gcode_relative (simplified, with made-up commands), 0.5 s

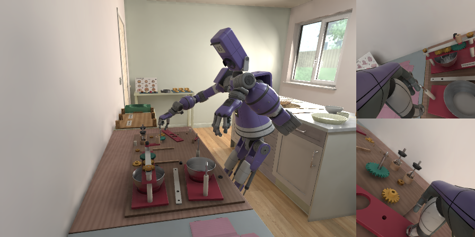R 541 -239 40, 24 9 -97, 90 35 26, 19, tips 14 21 125, 15 67 126, 6 44 75, -10 40 66. L 364 521 273, -1 0 -100, -86 -50 0, 28, tips 15 -26 124, 24 -69 125, 6 -69 125, -10 -40 66. Base. Camera 668 1226 542, -16 -95 -28, -99 17 0

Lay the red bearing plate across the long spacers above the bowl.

T1 G91 G1 X-5.7 Y-4.9 Z15.6 A-2.0 B5.9 C-0.2 S43.7
T1 M100 (thumb) 1.8 -11.3 -1.1
T1 M100 (index) -0.2 19.3 0.4
T2 G91 G1 X0.0 Y0.0 Z0.0 A0.0 B0.0 C0.0 S28.5
